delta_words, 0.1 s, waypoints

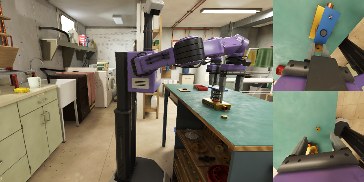R 464 141 675, 0 100 0, -99 0 -12, 76. L 522 154 933, 0 100 0, -96 0 -29, 25. Base. Camera 307, 0 22 98, 100 0 0

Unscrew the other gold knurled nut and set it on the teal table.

R right 10 away 20 L right 5 up 15 away 10 cw 1 close 25 B500500501
